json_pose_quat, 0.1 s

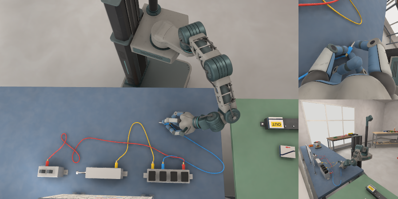R 253 -453 17, -76 -17 -63, -22 98 0, 9, tips 0 -13 158, 37 0 157, 0 15 158, 24 0 99. Base. Camera 307 -721 1292, -15 27 -95, 94 35 -5
{"arm": {"position": [0.253, -0.453, 0.017], "rotation": [0.425, 0.099, -0.899, 0.045], "gripper": 0.009, "thumb": [0.000, -0.013, 0.158], "index": [0.037, 0.000, 0.157], "middle": [0.000, 0.015, 0.158], "ring": [0.024, 0.000, 0.099]}, "base": [0.000, 0.000, 0.000]}

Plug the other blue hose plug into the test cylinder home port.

{"arm": {"position": [0.253, -0.454, 0.019], "gripper": 0.000, "thumb": [0.000, -0.012, 0.157], "index": [0.037, 0.000, 0.158], "middle": [0.000, 0.012, 0.156]}}
